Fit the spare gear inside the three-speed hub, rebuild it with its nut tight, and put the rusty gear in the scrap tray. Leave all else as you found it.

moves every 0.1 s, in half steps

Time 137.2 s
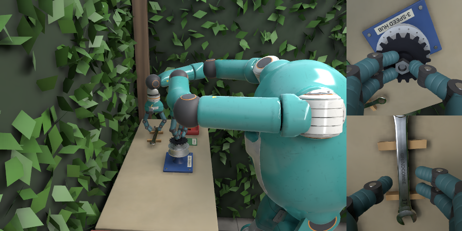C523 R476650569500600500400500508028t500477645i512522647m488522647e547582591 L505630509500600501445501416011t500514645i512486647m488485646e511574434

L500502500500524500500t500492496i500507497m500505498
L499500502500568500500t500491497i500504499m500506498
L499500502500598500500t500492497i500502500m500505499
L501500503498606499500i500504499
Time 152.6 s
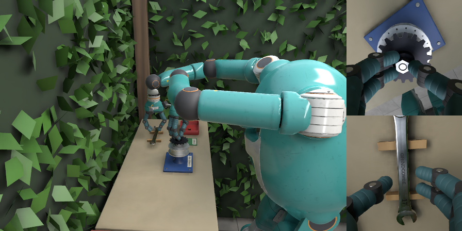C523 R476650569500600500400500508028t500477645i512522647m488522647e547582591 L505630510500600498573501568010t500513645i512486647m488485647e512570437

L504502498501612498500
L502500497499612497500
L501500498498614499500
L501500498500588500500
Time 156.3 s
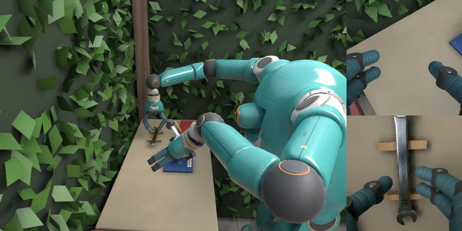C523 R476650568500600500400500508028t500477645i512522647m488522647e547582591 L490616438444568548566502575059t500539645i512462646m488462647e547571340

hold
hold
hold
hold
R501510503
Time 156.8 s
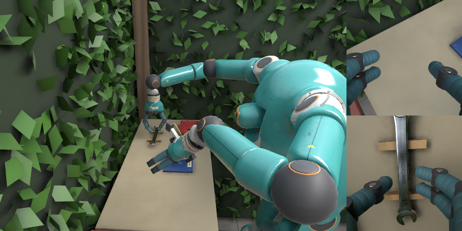C523 R476650569500600500400500508028t500477645i512522647m488522647e547582591 L490616437444567549566500575059t500539645i512462646m488462647e549570339

R502522504
R502532504
R499536502
R500532500
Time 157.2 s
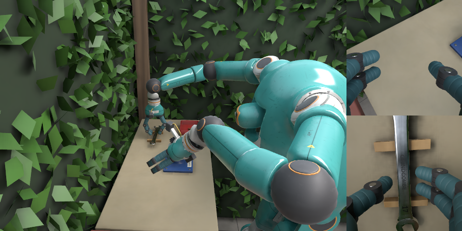C523 R476656569500600500400500508028t500477645i512522647m488522647e547584591 L490616437444567549566500575059t500539645i512462646m488462647e549570339

R502522501
R500514500
R500510500
hold
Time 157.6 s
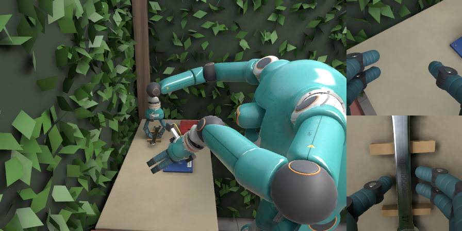C523 R477660569500600500400500508028t500477645i512522647m488522647e547586590 L490616437444567549566500575059t500539645i512462646m488462647e549570339

R500502500
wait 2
R500496500t500505500i500495500m500495500
R502492501499500502500
Ri500495500
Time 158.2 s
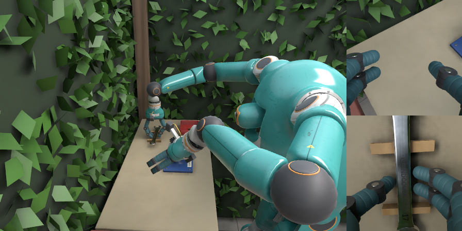C523 R477659569499600500400499507022t500480645i512519647m488519647e547586591 L489616437444567549566500575059t500539645i512462646m488462647e548570339

R500496500t500505500i500495500m500495500
Rt500505500i500495500m500495500
Ri500495500m500495500
Rt500501500i500499500m500499500
Rt500507497i500494498m500495498
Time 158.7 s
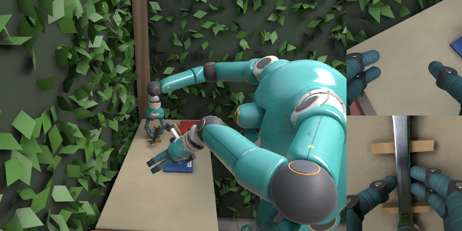C523 R477659569499600499400499508015t500483646i512515647m488515647e548586591 L489616437444567549566500575059t500539645i512462646m488462647e549570339

Rt500514494i500490496m500490496
Rt500518492i500486494m500487495
R500498500m500488495
R499488502i500486494m500487494
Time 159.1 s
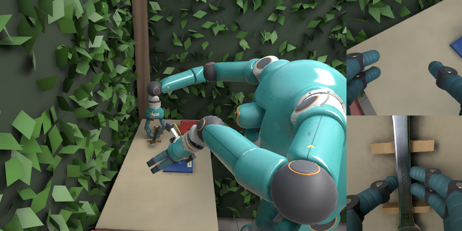C523 R477659569499600499400499508013t500485645i512514647m488514647e548586591 L489616437444567549566500575059t500539645i512462646m488462647e549570339

R499472502
R500446500502500501500m500487495
R500424500
R502406501
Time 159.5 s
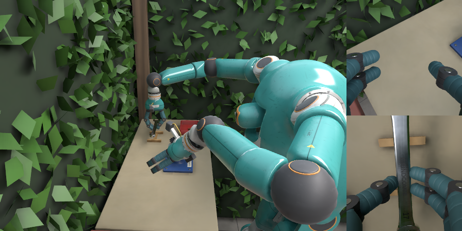C523 R477645570498600500400498508012t500485645i512514647m488514646e548580593 L489616437444567549566500575059t500539645i512462646m488462647e549570339

R501396498
R506398487
R513406471
R524428445500498500500
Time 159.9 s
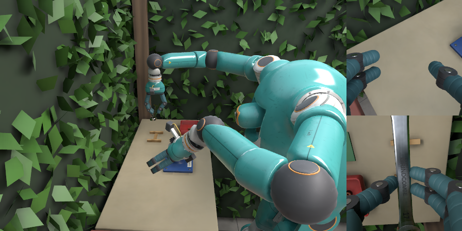C523 R478624565498600500400498508012t500485645i512514647m488514646e549571594 L489616437444567549566500575059t500539645i512462646m488462647e549570339

R534456420
R540480407
R540494403
R541500401499498497500e475500480
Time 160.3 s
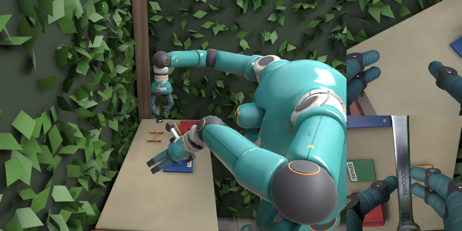C523 R487620544498600500400498507012t500485645i512514647m488514646e546569592 L489616437444567549566500575059t500539645i512462646m488462647e549570339

R541500401
R541500401500498500500
R542500404
R540500403
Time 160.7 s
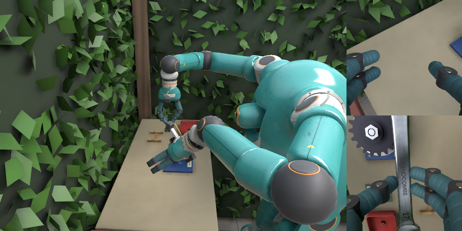C523 R496620522498600500400498505012t500485645i512514647m488514646e539570585 L489616437444567549566500575059t500539645i512462646m488462647e548570339

R541500401
R541500401498498499500
R540500403
R540500403
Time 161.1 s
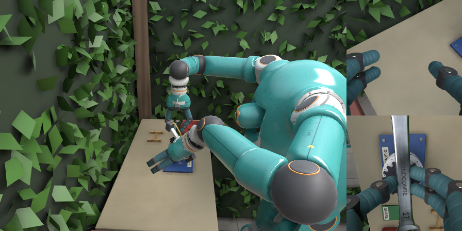C523 R503620503498600500400498505012t500485645i512514647m488514646e529573573 L489616437444567549566500575059t500539645i512462646m488462647e548570339

R540500403500498500500
R538506411
R532514424
R520524451
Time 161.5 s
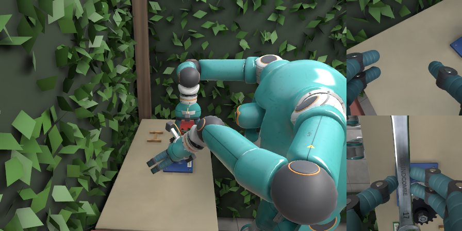C523 R512623481498600500400498504012t500485645i512514647m488514646e520575557 L489616437444567549566500575059t500539645i512462646m488462647e548570339

R508526479 L500500500
R500516496
R500506500
hold
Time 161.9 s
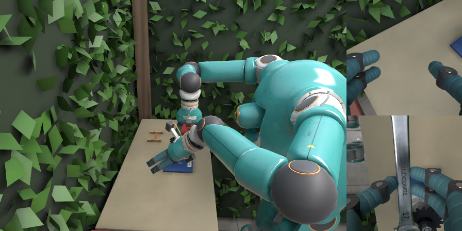C523 R512626480498600500400498504012t500485645i512514647m488514646e520577554 L489616437444567549566500575059t500539645i512462646m488462647e549570339

hold
R490502497
R478506494500502500500
R470508489501504503500
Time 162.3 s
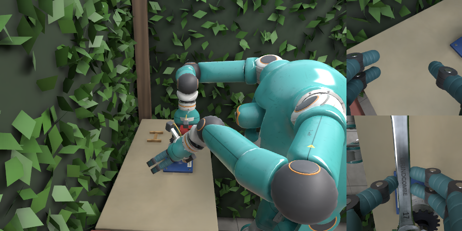C523 R509627479498600500400498505012t500485645i512514647m488514646e519577553 L489616437444567549566500575059t500539645i512462646m488462647e549570339

R467510489
R475510499499502502500
R486508508 L500500500
R495504511
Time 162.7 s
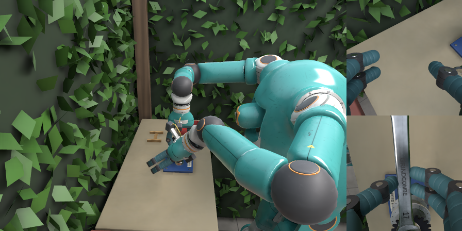C523 R504629479497600499400497506012t500485645i512514647m488514646e519578553 L489616437444567549566500575059t500539645i512462646m488462647e549570339

R499502509
R500504504
R499506502
R493504503502504501500
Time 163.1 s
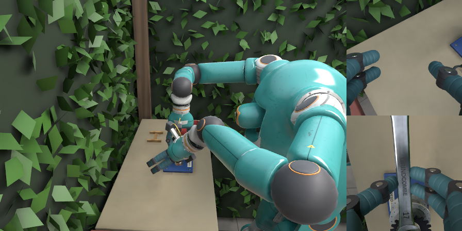C523 R504630480497600500400497506012t500485645i512514647m488514646e520579554 L489616437444567549566500575059t500539645i512462646m488462647e549570339

R489502503502510501500
R485500502500514500500
R480500502500518500500
R477500503500522500500
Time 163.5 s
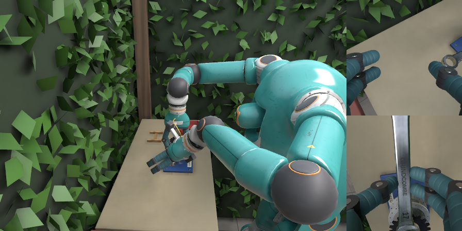C523 R501630481496600500401496517012t500485645i512514647m488514646e520579554 L489616437444567549566500575059t500539645i512462646m488462647e549570339

R478498505500522500500
R479498508500520500500
R482498510500520500500
R487500511500518500500
